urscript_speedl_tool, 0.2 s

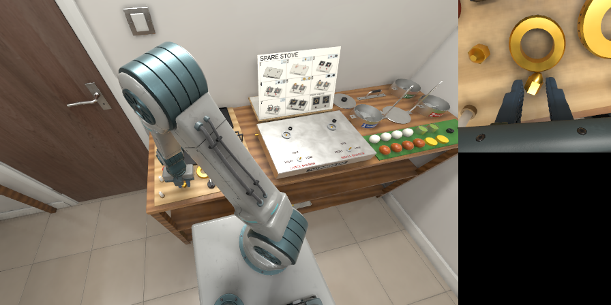R -192 700 335, 0 100 0, 99 0 10, 26. Base. Head -14 54. Camera 729, 0 81 58, 100 0 0

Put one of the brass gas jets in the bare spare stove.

speedl(in_tool([0.000, 0.000, 0.002, 0.00, 0.02, 0.00]), a=5)
rq_move(195)
set_base([0.000, 0.000, 0.00])
set_head([0.00, 0.00])
